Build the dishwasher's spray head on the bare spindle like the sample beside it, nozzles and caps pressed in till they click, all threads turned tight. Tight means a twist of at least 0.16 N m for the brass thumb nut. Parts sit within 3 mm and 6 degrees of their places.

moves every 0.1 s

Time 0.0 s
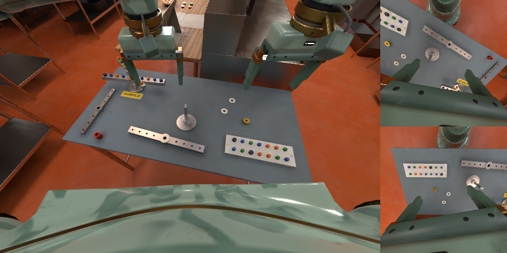C560 R548558310500600499400500498110e614515283 L476565322500600501400500498110e407514299

hold
L500500499
L502500498499500498500
L504501496498499496500
R500499499 L507503494496498493500e494506499
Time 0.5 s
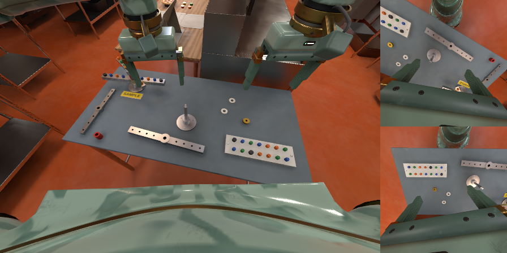C560 R548558310500600499400500498110e614515283 L477565321504600499400504497110e407515299

L510503492494497490500e494507499
L514502489492496488500e493509499
L517501487491494485500e490512498
L520499486489492482500e488515497
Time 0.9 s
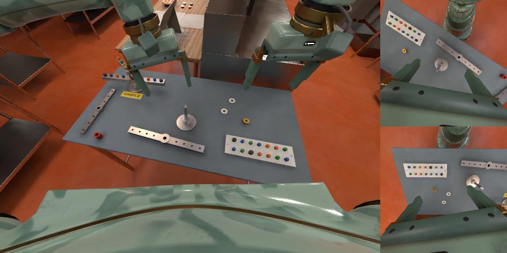C560 R548558310500600499400500498110e614515283 L483566316524596488403523488110e403519298

L522495485486490479500e486517496
L523490486484488477500e485520495
L524484487481485475500e483521493
L524477490478482473500e481524491
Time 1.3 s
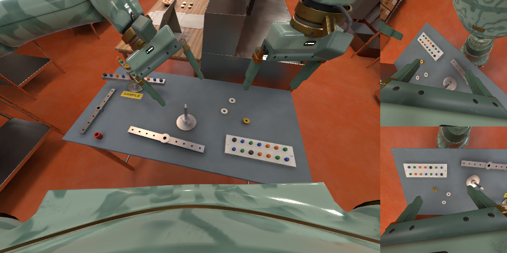C560 R548558310500600499400500498110e614515283 L493561311559577474421547461110e397527296

L522469496475479472500e482525490
L517463503472477472500e480524487
L511459512469474471500e479523484
L503456523465471471500e479525482
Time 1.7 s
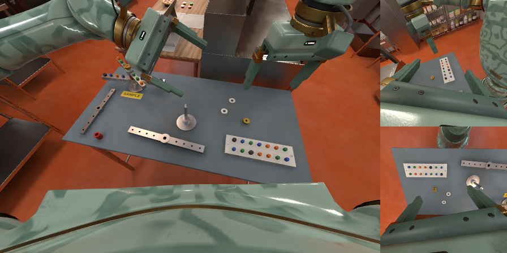C560 R548558310500600499400500498110e614515283 L500545314591534478464545419110e389536291

L492458535462470471500e479525480
L479463546459469471500e478523477
L467472555456467472500
L455484560454467473500
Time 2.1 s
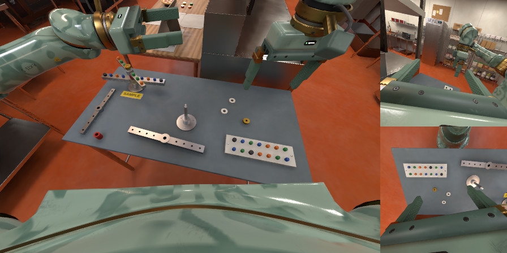C560 R548558310500600499400500498110e614515282 L490531334598491517517491402110e381545282

L444500562452466474500
L434517560450466475500
L427533553450466476500
L423549543450465477500e484509470
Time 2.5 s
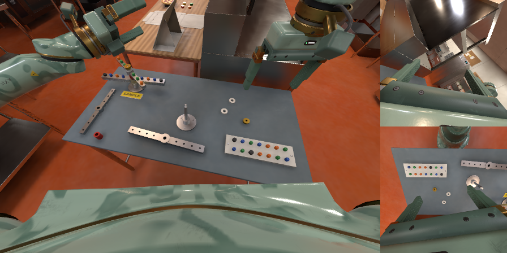C560 R548558310500600499400500498110e614515283 L461540358572492569539422451110e372550270

L423562528451466479500e486510470
L425572511452467481500e487505471
L428576495453467484500e487500472
L434574479455469487500e489498474
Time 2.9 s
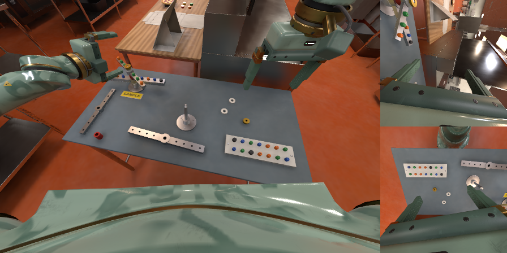C560 R548558310500600499400500498110e614515283 L430571360535536587520407530110e366552258

L441572465457470489500e490496475
L450564456460472491500e493496480
L458553454463475493500e496496487
L467543454466477494500e497497491
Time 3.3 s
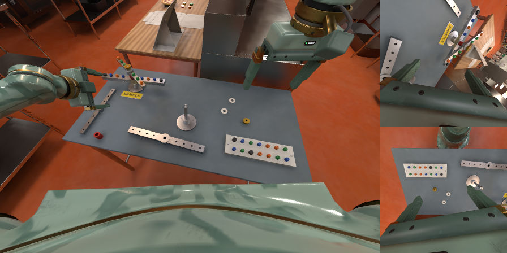C560 R548558310500600499400500498110e614515283 L409596343511576564487438577110e363550249

L474534454468479495500e499499495
L479527455471482497500e499500495
L483520457475485498500e499500495
L486514460477487499500e499501496
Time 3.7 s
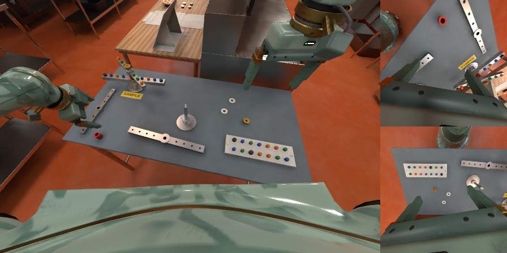C560 R548558310500600499400500498110e614515283 L401607324503595531462473588110e362550246

L489510463479489499500e499501496
L491506468483491500500e500500498
L493504474486493500500e500500499
L495502478488495500500e500501499
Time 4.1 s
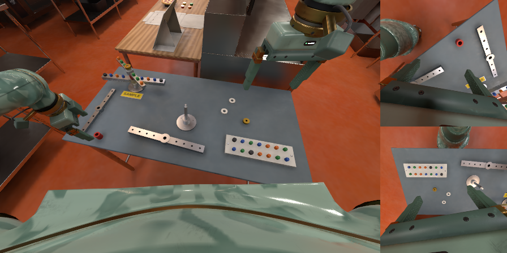C560 R548558310500600499400500498110e614515283 L397609311501600508451494587110e362549244

L496501484491497500500e500501499
L497500488494498501500e500500499
L498500494497499501500
hold
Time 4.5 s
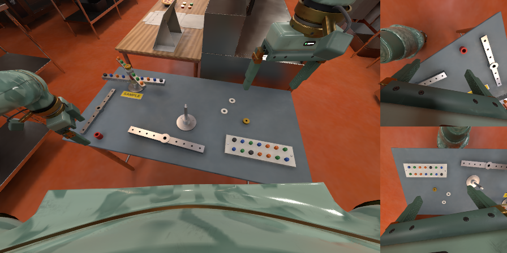C560 R548558310500600499400500498110e614515283 L396610307500600500449499586110e362550244

L500500499
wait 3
R499500499500500501500
R496501498499500502500
R493501497498500504500
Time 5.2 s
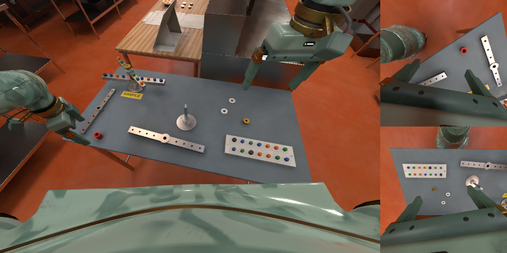C560 R547559310499600499400499498110e614516283 L396610307500600500449500586110e361550244

R490501496497500507500e503505499
R486502494496500510500e504506498
R481501493495501512500e503506499
R478499491494502515500e504508498
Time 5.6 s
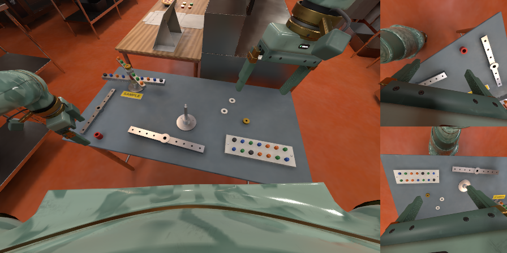C560 R541559308486599493401486499110e615518283 L396609307500600500449500586110e361549244

R474497490492502518500e504509498
R470494489491504521500e504511498
R467489488489506523500e505515498
R466483489487508525500e505515497
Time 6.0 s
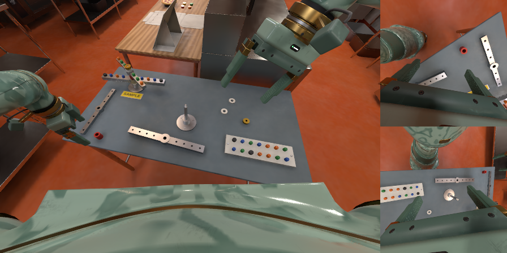C560 R528557303457589482410458508110e616522282 L396610307500600500449500586110e361550244

R465476492485510527500e507515496
R465468495482513530500e506515495
R468460500479516531500e507517494
R474454508476519531500e508516492
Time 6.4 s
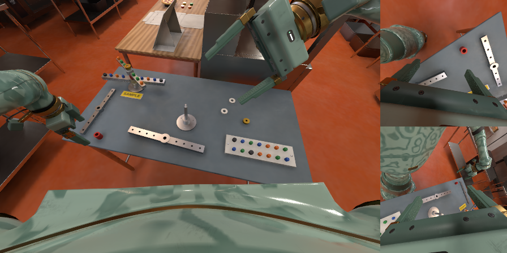C560 R514544301422558475437432537110e619528280 L396609307500600500449500586110e361549244

R480449517472522533500e509517490
R489447528470524533500e508518490
R500449540467526531500e506518491
R511455550464527530500e506516490
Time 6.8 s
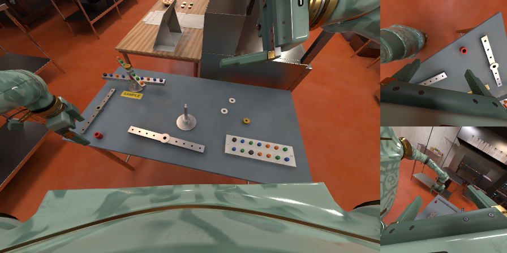C560 R508522312401508493490441580110e622535277 L396609307500600500449499586110e361549244

R523465559461529530500e507516488
R534478566458530529500e508515487
R544494568457530527500e508514486
R552511567455530525500
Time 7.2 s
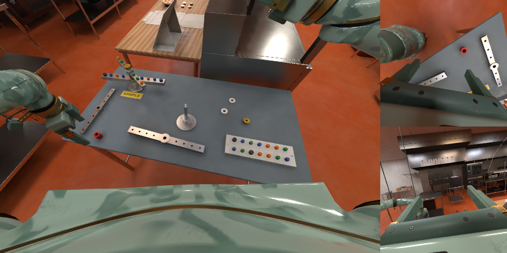C560 R522512339412478541541503591110e625540271 L396609307500600500449500586110e361549243

R557529561455529523500
R556542550455528522500e506511487
R548547534455525521500e503510491
R536546517455520521500e502508493
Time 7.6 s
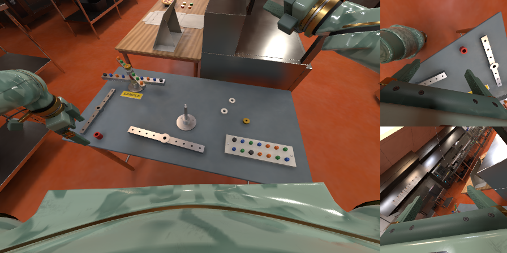C560 R544528361442496581558568545110e627544266 L396609307500600500449500586110e361549243

R525544503457517520500e501504496
R521547493458516517500e501501497
R525559487459517513500e503504493
R538577482458520508500e504507488
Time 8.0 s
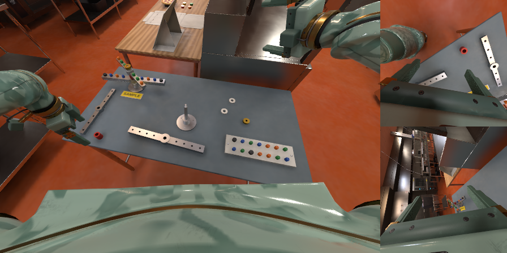C560 R555550359459536584539590480110e628546263 L396610307500600500449500586110e362549244

R548585474458521503500e505507485 L501499500
R549582465460520499500e505508484
R546574457463519497500e505507484
R542563452466517496500e504504485
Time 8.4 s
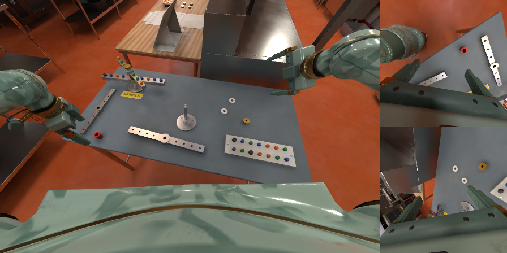C560 R574584345480579558523562425110e630549256 L396609307500600500449500586110e361550244

R537551452469514495500e504503487
R532540453472511495500e503502489
R527531456476509495500e502502491
R523524461480508495500e502500492
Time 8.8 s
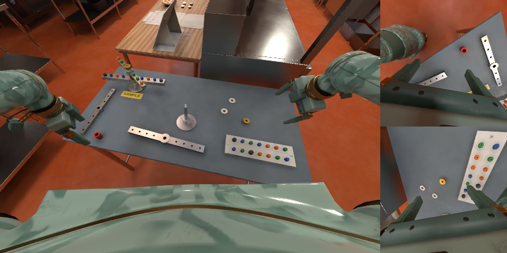C560 R588603325493597524510525404110e632550251 L396609307500600500449499586110e361550244

R519518466483506496500e502500493
R516513472486505496500e501501495
R512509479489503497500e501500497
R508505485493502498500e500500498
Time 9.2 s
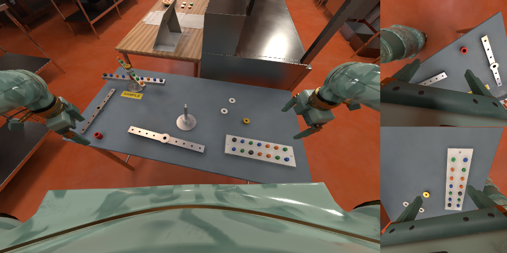C560 R595609312499600504503504400110e633549248 L396609307500600500449500586110e361550244

R504503492496501499500
R502501497
hold
hold
hold
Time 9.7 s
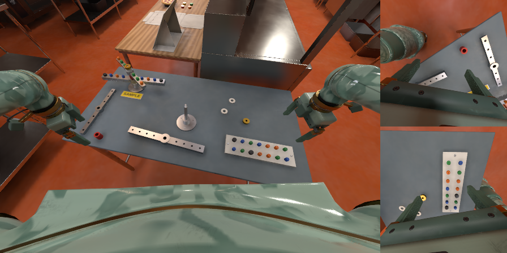C560 R596610310500600500502500400110e633550248 L396610307500600500449500586110e362550244

R497503506500497498460
R493507514500494497460
R489513526500489495460
R486517535501486493500
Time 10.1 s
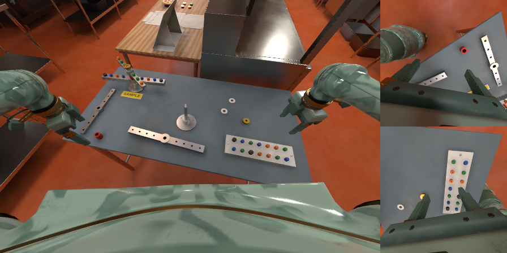C560 R593613317504600500512500401068e629558254 L396610307500600500449499586110e361550244

R483519538502484492500
R482519538503483492500
R483519539503483492500
R483519540503484493500
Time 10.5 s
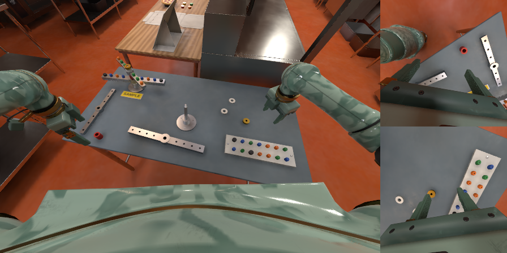C560 R586621333514599505535499406064e616570269 L396610307500600500449499586110e362550244

R483519540504484493500
R482519540505483493500
R482518540505483493500
R482518540506483493500
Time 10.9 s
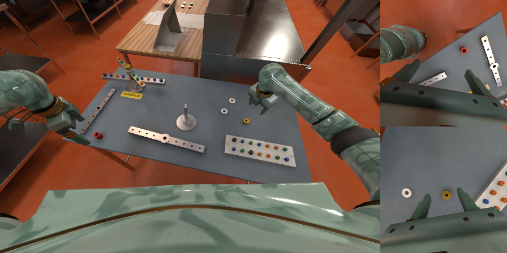C560 R578629350522597514557499418064e602577279 L396610307500600500449499586110e362550244

R482519540506483494500
R482518541507483494500
R482518541507483494500
R481518540507483495500
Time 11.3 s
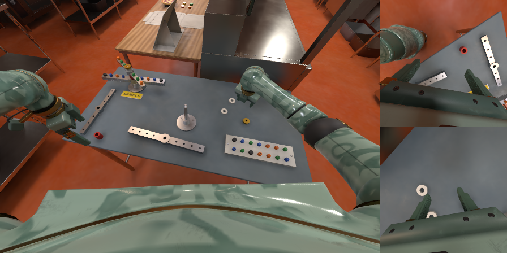C560 R571637368525593527575499434064e589579288 L396610307500600500449499586110e362550244

R482517539507484496500
R484515534507486497500
R488511525505489498500
R493506516504493498500
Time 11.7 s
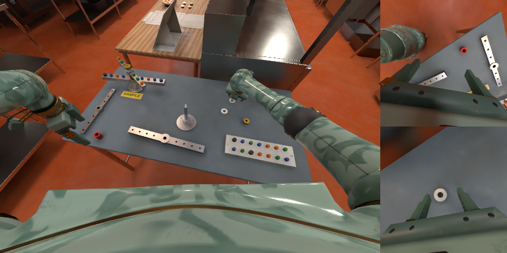C560 R564644382523589539587499450064e576577294 L396610307500600500449499586110e362550244

R498503508
R500501502501499500500
hold
hold
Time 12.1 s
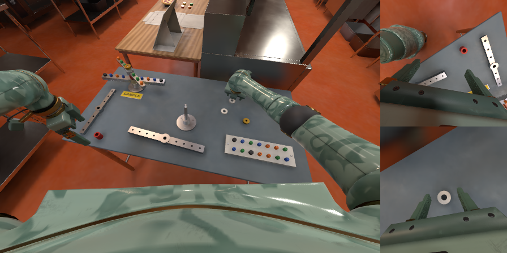C560 R563645384523588542588500453064e574576295 L396610307500600500449500586110e362550244

hold
R498504499
R497509499
R497512499
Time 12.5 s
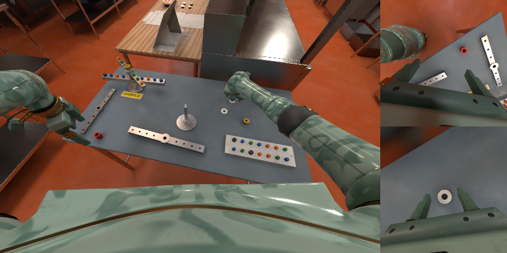C560 R562647384523588542588500453064e573577295 L396610307500600500449500586110e362550244

R499513499
R499512499
R500509500
R500504500
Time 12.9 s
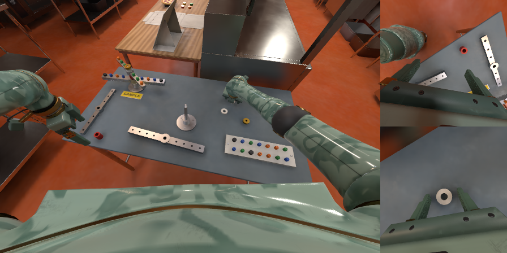C560 R562652384522588542588500453064e569577296 L396610307500600500449500586110e362550244

hold
hold
hold
R500500499500500500460
R500500499500500500460
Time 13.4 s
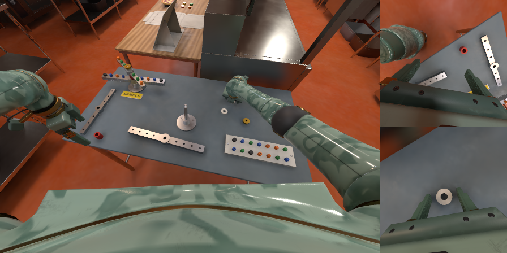C560 R562652384522588542588500453046e569577296 L396610307500600500449500586110e362550244

R500499500500500500460
R501500500500500500490
R500499500500500500490
R500499500500500500490
hold
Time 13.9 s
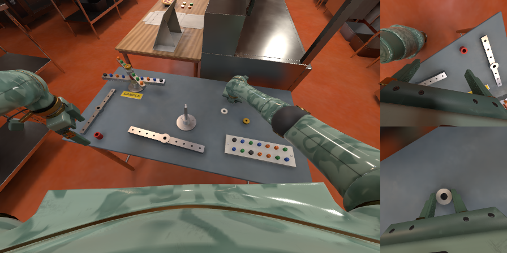C560 R562652384523588542588500453037e569577296 L396610307500600500449500586110e362550244

hold
R500500499
hold
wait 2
R500489499
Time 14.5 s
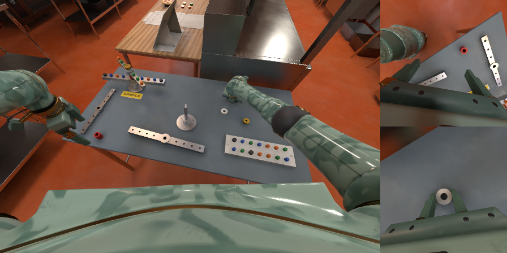C560 R562652384522588542588500453037e569577296 L396610307500600500449500586110e362550244

R498478497
R492468487
R485462476
R482460468
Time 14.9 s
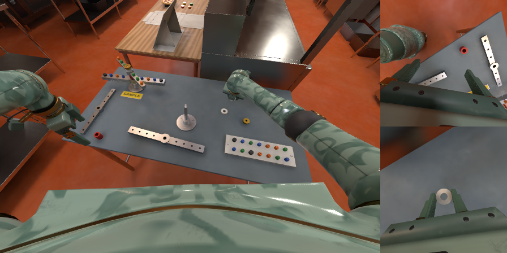C560 R558639378522588542588500453037e580579292 L396610307500600500449500586110e361550244

R479462465500501500500
R478464463
R477466462499501500500
R477467462e504503496
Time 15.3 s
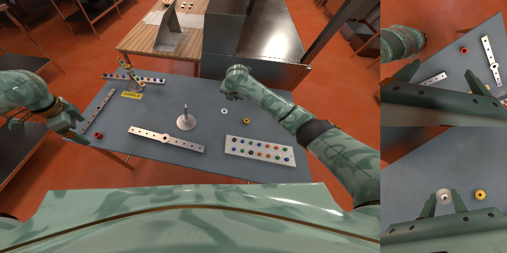C560 R549623363522588542588501452037e587581286 L396610307500600500449500586110e362550244

R476469462
R477470463499501500500
R479474467
R485481476
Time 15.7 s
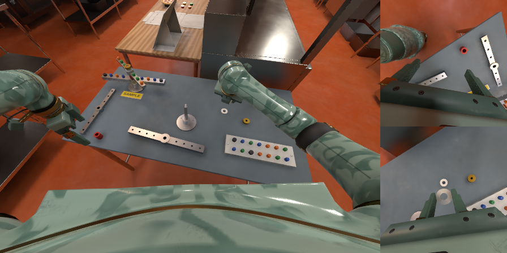C560 R540611347523588542588501452037e586583286 L396609307500600500449500586110e362550244

R490488484
R495495492
hold
hold
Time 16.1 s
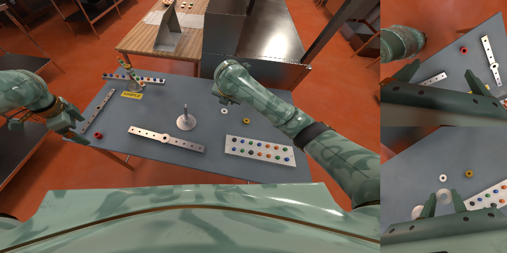C560 R537608343523588541587500452037e585583286 L396609307500600500449500586110e362550244

hold
B501502499
B502509495
B504519490
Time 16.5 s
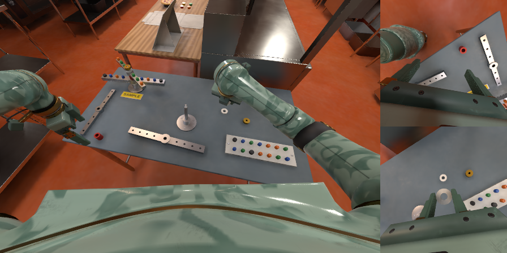C560 R537608343522588541588500452037e584583287 L396609307499600500449499586110e361550243

B507529485
B510538481
B511545478
B512550475
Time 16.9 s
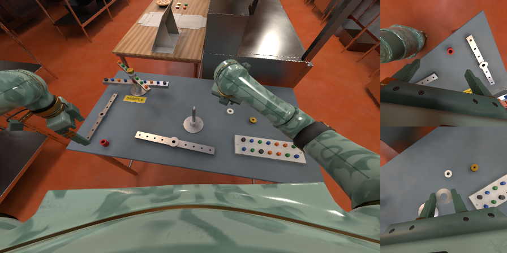C560 R537608343523588541587500452037e587583287 L396609307500600500449499586110e364550242

B514554472
B515557471
B515558471
B514555473
